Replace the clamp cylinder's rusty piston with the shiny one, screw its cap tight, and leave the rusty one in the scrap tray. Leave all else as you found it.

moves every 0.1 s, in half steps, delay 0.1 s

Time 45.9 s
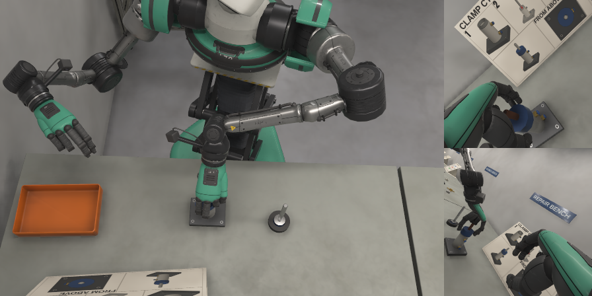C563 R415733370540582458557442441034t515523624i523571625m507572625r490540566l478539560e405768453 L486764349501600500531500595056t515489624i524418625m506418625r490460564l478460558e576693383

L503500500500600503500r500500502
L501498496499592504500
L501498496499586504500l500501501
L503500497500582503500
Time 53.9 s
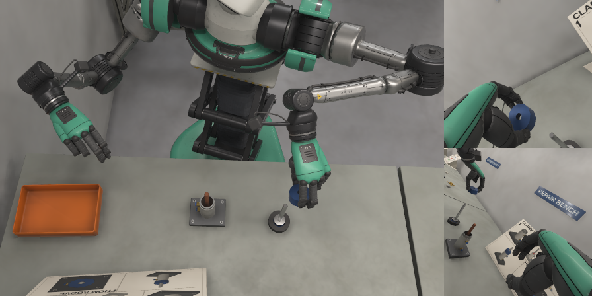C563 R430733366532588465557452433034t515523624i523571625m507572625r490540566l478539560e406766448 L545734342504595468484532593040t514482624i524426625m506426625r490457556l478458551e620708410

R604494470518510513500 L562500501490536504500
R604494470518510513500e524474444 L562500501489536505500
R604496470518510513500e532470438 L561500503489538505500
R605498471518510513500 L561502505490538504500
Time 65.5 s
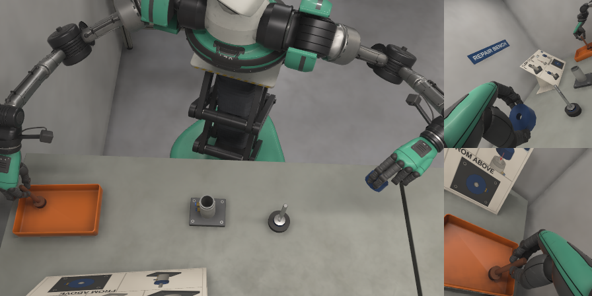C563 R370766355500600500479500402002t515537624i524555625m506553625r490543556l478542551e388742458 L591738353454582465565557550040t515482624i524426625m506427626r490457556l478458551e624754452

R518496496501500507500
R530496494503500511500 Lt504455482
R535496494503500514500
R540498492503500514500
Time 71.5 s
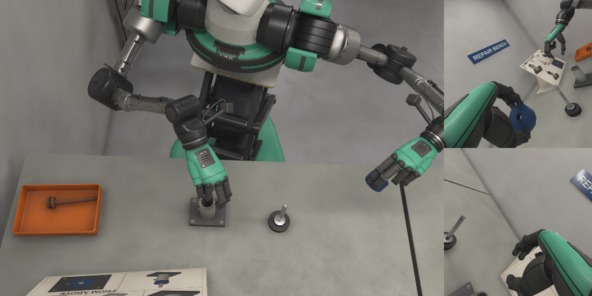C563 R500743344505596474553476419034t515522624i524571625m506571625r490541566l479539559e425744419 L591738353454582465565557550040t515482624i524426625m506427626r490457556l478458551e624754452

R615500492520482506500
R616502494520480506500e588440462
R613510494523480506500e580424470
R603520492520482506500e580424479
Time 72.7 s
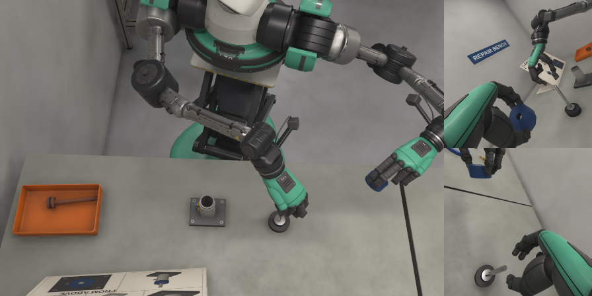C563 R537751343500600500572500430034t515522624i524571625m506571625r490541566l479539559e455722409 L591738353454582465565557550040t515482624i524426625m506427626r490457556l478458551e624754452

R503560503e484502501
R501560501e486496500
R499554501e489498500
R497540500e490504501
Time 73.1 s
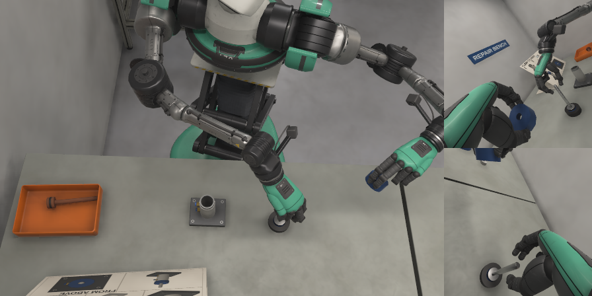C563 R538764343500600500572500430034t515522624i524571625m506571625r490541566l479539559e452722409 L591738353454582465565557550040t515482624i524426625m506427626r490457556l478458551e624754452

R500520500
hold
hold
hold
Rt500504500i500495500m500495500
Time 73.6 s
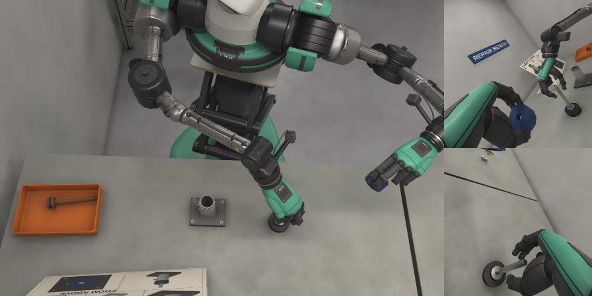C563 R538767343500600500572500430034t515522624i524571625m506571625r490541566l479539559e452723409 L591738353454582465565557549040t515482624i524426625m506427626r490457556l478458551e624754452

hold
Rt500504500i500495500m500495500
Rt500504500i500495500m500495500
Rt500504500i500495500m500495500
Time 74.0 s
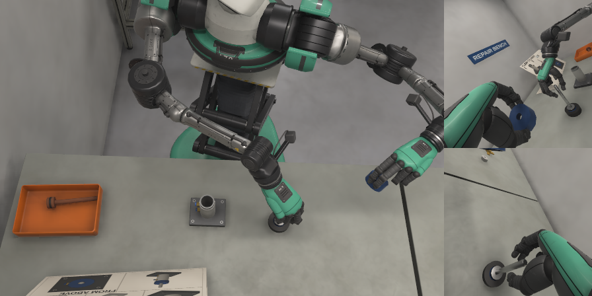C563 R538767343500600500572500430024t515527624i524565626m506565625r490541566l479539559e452723409 L591738353454582465565557549040t515482624i524426625m506427626r490457556l478458551e624754452

Rt500504500i500495500m500495500
Rt500504500i500494500m500495500
Rt500504500i500494500m500495500
Rt500504500i500494500m500495500
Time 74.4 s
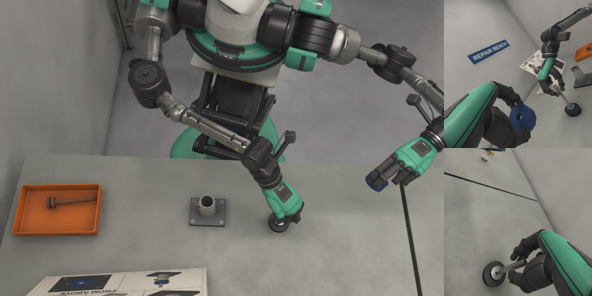C563 R538767343500600500572500430012t515532624i524558626m506559625r490541566l479539559e452723409 L591738353454582465565557549040t515482624i524426625m506427626r490457556l478458551e624754452

Rt500504500i500494500m500495500
Rt500504500i500494500m500495500
Rt500499500m500495500
Rt500504499i499498499m500499499
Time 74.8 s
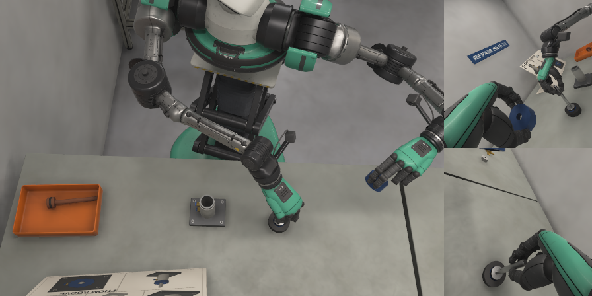C563 R538766343500600500572500430005t515533625i524553626m507554626r490541566l479539559e452723409 L591738353454582465565557549040t515482624i524426625m506427626r490457556l478458551e624754452

Rt501509497i498497498m499498498r500500498l500500498
Rt501514495i498496497m499497497r500500497
Rt501512496l501500497
Ri499493498m500495498r500500497
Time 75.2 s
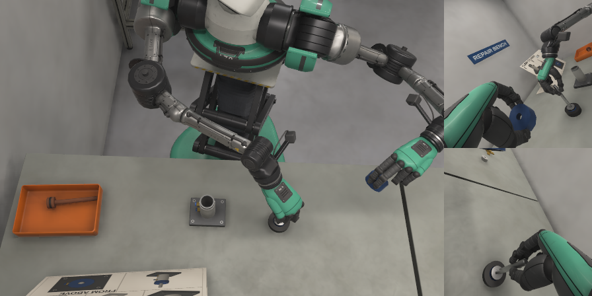C563 R538767343500600500572500430003t515536623i524554625m506554625r490540563l479539557e452723409 L591738353454582465565557550040t515482624i524426625m506427626r490457556l478458551e624754452

R500492500r500500497l501501498
R500480500l500500498e500474500
R499466501i498493497r500500497l500500498e500464500
R499454501e503468500
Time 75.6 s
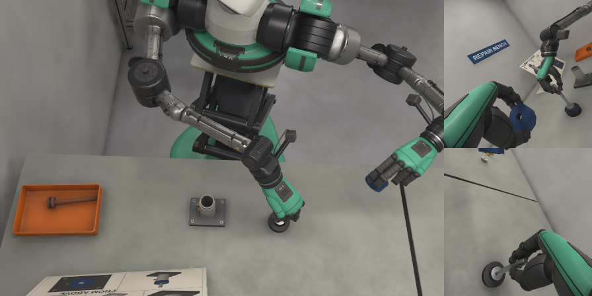C563 R538763343500600500572500430002t515536624i524553626m506554625r490540560l479539554e452719409 L591738352454582465565557550040t515482624i524426625m506427626r490457556l478458551e624754452

R500450503r500501497l500501498e506476500
R501452501e504474501
R499466501e501474501
R499482501r500501498l500501499
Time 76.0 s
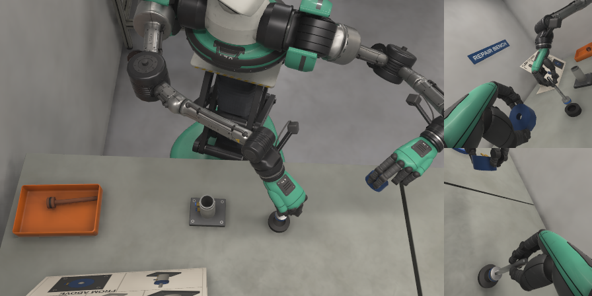C563 R538755343500600500572500430002t515536624i524553626m506554625r490541558l479540552e452714410 L591738353454582465565557550040t515482624i524426625m506427626r490457556l478458551e624754452

hold
hold
hold
R489478503500502500500r500501499l500501499
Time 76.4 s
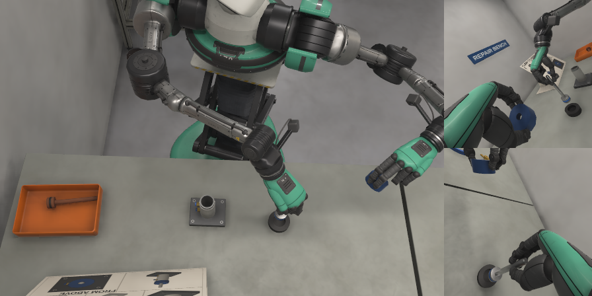C563 R538754343500600500572500430002t515536624i524553626m506554625r490542557l478541552e452713410 L591738353454582465565557549040t515482624i524426625m506427626r490457556l478458551e624754452

R476456504500506500500
R462438506500510500500e469450511 Lt505455482i496526491m500521491
R450432509500512500500e457444516
R438438510500514500500e449458516
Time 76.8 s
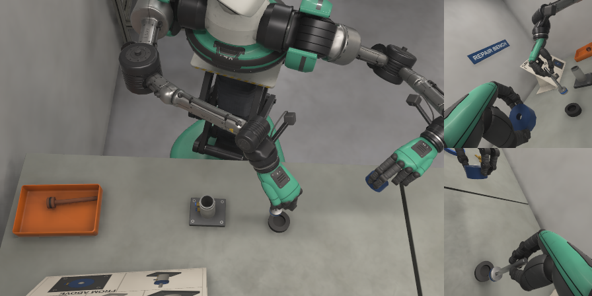C563 R531743344500600500567500426002t515536624i524553626m506554625r490543556l478542551e446705411 L591738353454582465565557549040t515482624i522426625m507427625r490457556l478458551e624754452

R429452513500514500500e439484514
R422468511500514500500e435492516
R419484511500512500500e432498518
R416488511501512501500e432498524
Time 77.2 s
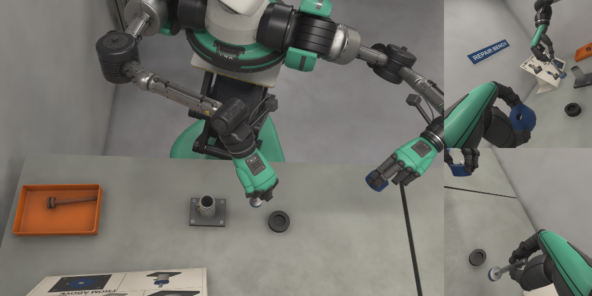C563 R515736346500600499560499420002t515536624i524553626m506554625r490543556l478542551e432702415 L591738353454582465565557550040t515482624i522426625m507427625r490457556l478458551e624754452

R416492514501512501500e434496527 Li498525492m499520492
R416494514500512500500e434500530
R418496512500510500500e437500533
R426498510503510500500
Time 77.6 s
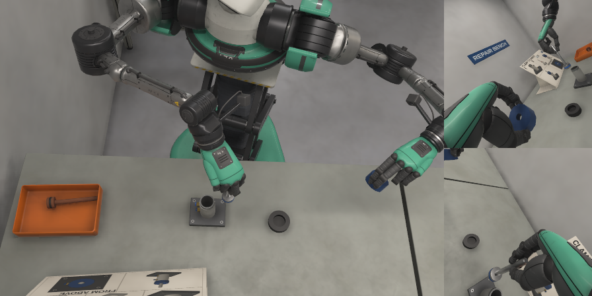C563 R498736349500600499553499415002t515536624i524553626m506554625r490543556l478542551e418702421 L591738353454582465565557549040t515482624i522426625m506427625r490457556l478458551e624754452

R439504509503508500500
R462514506501506501500 Lt504455482
R483520502
R496516501
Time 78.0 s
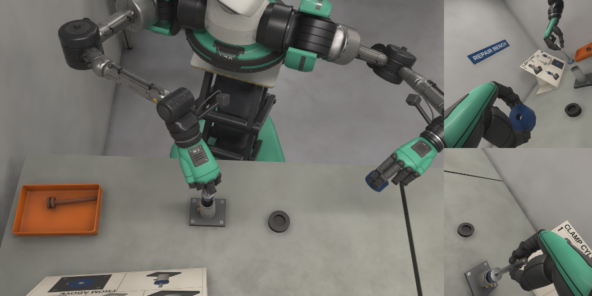C563 R489738350500600500549500413002t515536624i524553625m506554625r490543556l478542551e412703425 L591738353454582465565557549040t515482624i522426625m506427625r490457556l478458551e624754452

R500510500
R500504500
R501502501
R500500503
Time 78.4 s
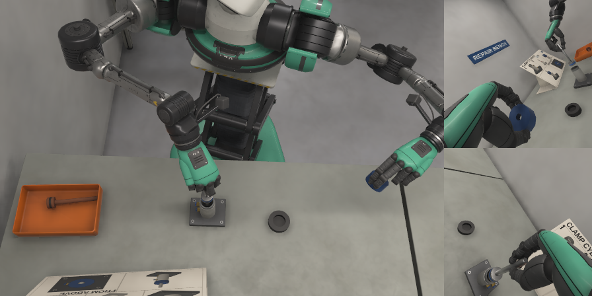C563 R489740350500600500549500413002t515536624i524553625m506554625r490543556l478542551e412705425 L591738353454582465565557550040t514482624i522426625m506427625r490457556l478458551e624754452

hold
hold
hold
R500502497
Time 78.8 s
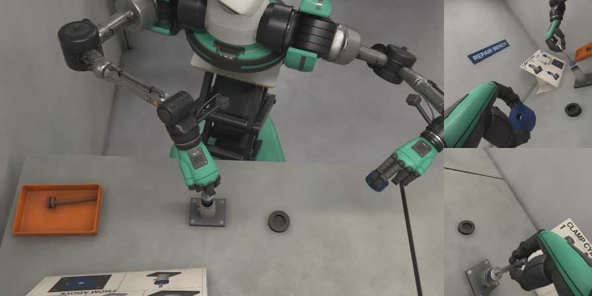C563 R489740350500600500549500413002t515536624i524553625m506554625r490543556l478542551e411705425 L591738353454582465565557550040t514482624i522426625m506427625r490457556l478458551e624754452

R500506494t502509497i498493497m500495497
R501510496
R500508497
R500506500
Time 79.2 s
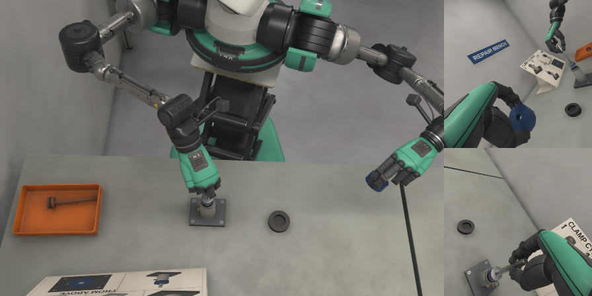C563 R489742349500600500549500413002t515535624i524553625m506553625r490543556l478542551e412706424 L591738353454582465565557550040t514482624i522426625m506427625r490457556l478458551e624754452

R500504500 Lt504455483
R500502500
hold
hold
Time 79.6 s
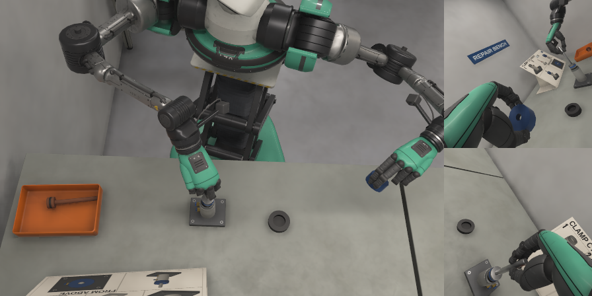C563 R489743349500600500549500413002t515535624i524553625m506553625r490543556l478542551e412706424 L591738353454582465565557550040t513482624i522426625m506427625r490457556l478458551e624754452

hold
R499500504
R498502507
R499504504
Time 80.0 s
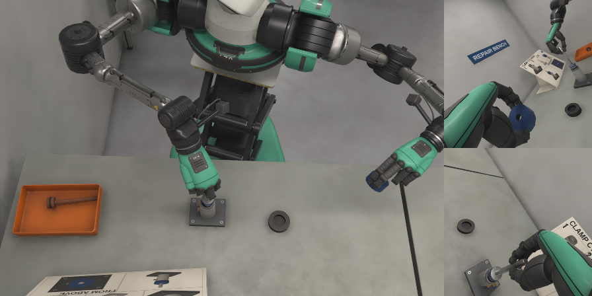C563 R489744350500600500549500413002t515535624i524553625m506553625r490543556l478542551e411706424 L591738353454582465565557550040t513482624i522426625m506427625r490457556l478458551e624754452

R500506503
R500508500
R500508500
hold
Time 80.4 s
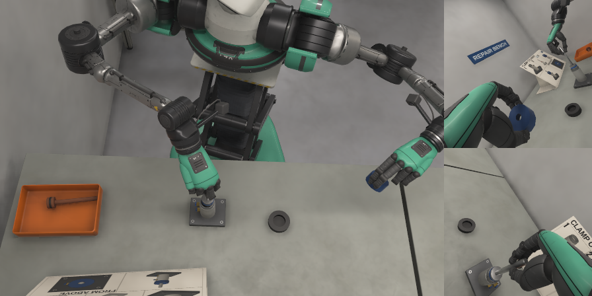C563 R488745350500600500549500413002t515535624i524552625m506553624r490543556l478542551e411707424 L591738353454582465565557549040t513482624i522426625m506427625r490457556l478458551e624754452

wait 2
R500498503
R500488503
R500480500
R500476500
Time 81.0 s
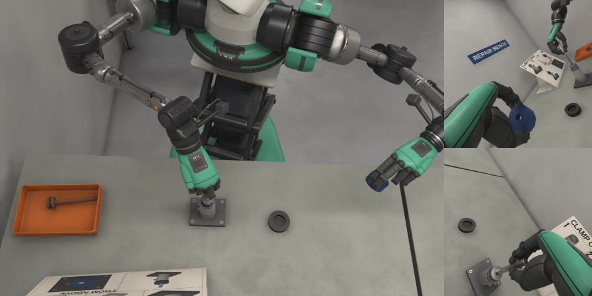C563 R488744350500600500549500413002t515535624i524552625m506553624r490543556l478542551e411707424 L591738353454582465565557550040t513482624i522426625m506427625r490457556l478458551e624754452

R501484501
hold
hold
hold
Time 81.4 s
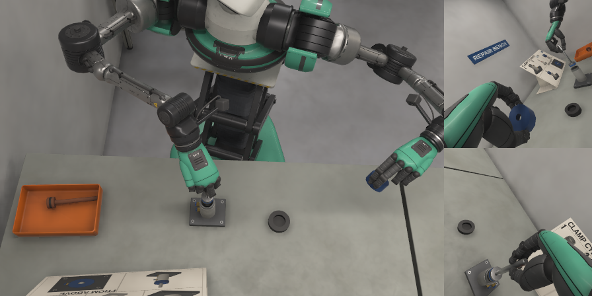C563 R489741350500600500549500413003t515535624i524552625m506553624r490543556l478542551e412706424 L591738353454582465565557550040t513482624i522426625m506427625r490457556l478458551e624754452

R497502500
R496504499e496498504
R497506497e499500501
R499506499e499500501
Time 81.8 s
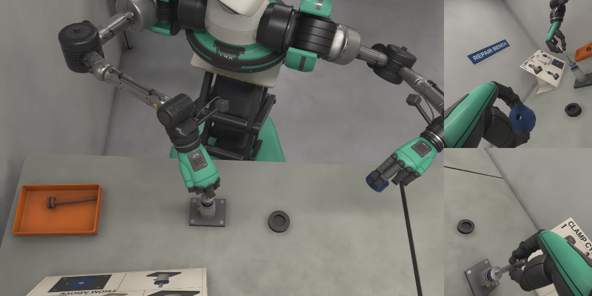C563 R488742350500600500549500413002t515535624i524552625m506553624r490543556l478542551e411706424 L591738353454582465565557549040t513482624i522426625m506427625r490457556l478458551e624754452

R500506500
Rt501511498m500496499
R500500500 Li499524492
hold
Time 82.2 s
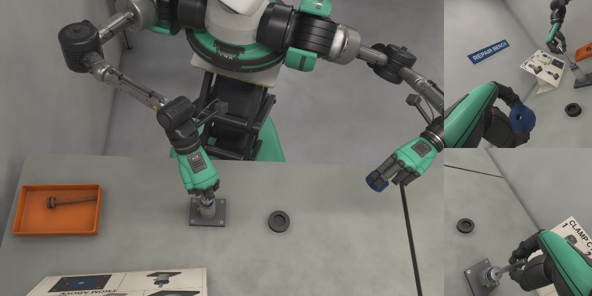C563 R488743349500600500549500413003t515535624i524553625m507553625r490543556l478542551e411706424 L591738353454582465565557549040t513482624i522426625m506427625r490457556l478458551e624754452

hold
hold
R500500503
R501502504
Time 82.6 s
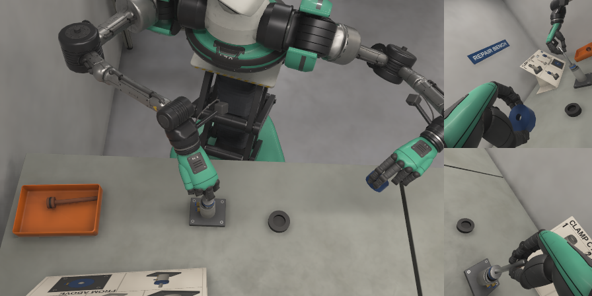C563 R488744349500600500549500413003t515536625i524553625m507554626r490543556l478542551e411706424 L591738353454582465565557550040t512482624i523427625m506427625r490457556l478458551e624754452

R501504501 Lt507454482i497524493
R501506501
R500508500
R499512501
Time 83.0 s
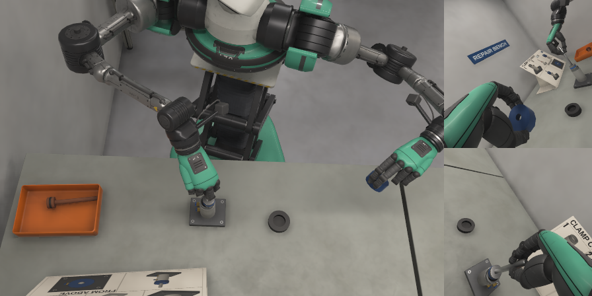C563 R488744350500600500549500413002t515536625i524553625m507554625r490543556l478542551e411707424 L591738353454582465565557549040t512482624i523427625m506427625r490457556l478458551e624754452

hold
hold
hold
R499500499 Lt508455482
R499492499
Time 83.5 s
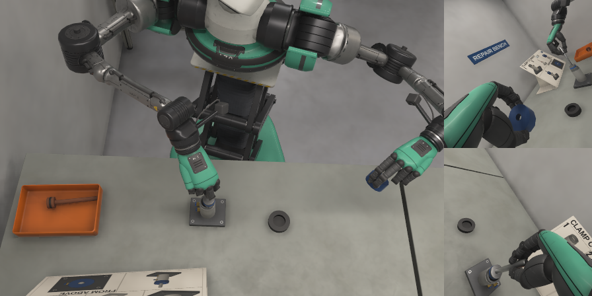C563 R488745350500600500549500413002t515535625i524552625m507553625r490543556l478542551e411707424 L591738353454582465565557549040t512482624i523427625m506427625r490457556l478458551e624754452

R501484499
R501478501
R500482503
hold
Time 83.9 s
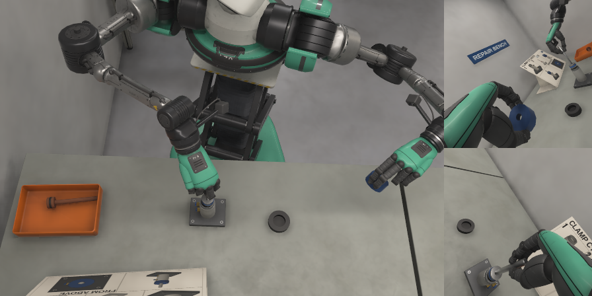C563 R488742349500600500549500413003t515535625i524553625m507553625r490543556l478542551e411706424 L591738352454582465565557550040t514482624i523426625m506427625r490457556l478458551e624754452

hold
hold
R499500499
R497502497
